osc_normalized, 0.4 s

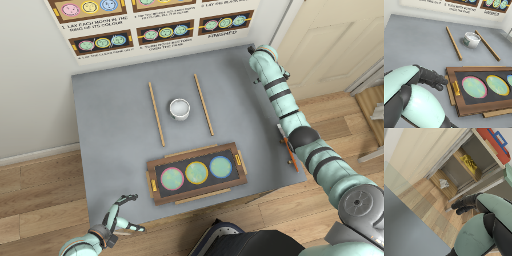R 421 -618 36, 3 4 -100, -61 -79 -5, 81, tips 13 -20 98, 17 97 100, 3 98 101. L 471 60 112, -56 -58 -58, -81 52 27, 81, tips 13 10 103, 18 -89 104, 3 -89 106. Base. Camera 348 51 980, 18 -32 -93, -78 -62 6

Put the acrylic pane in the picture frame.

[-0.048, -0.064, 0.013, 0.068, -0.380, -0.142, -0.92, -0.001, 0.027, 0.011, 0.000, -0.082, 0.015, 0.000, -0.087, 0.005, -0.002, -0.001, 0.001, 0.000, 0.000, 0.000, -1.00, 0.000, 0.000, 0.000, 0.000, 0.000, 0.000, 0.000, 0.000, 0.000, 0.000, 0.000, 0.000]
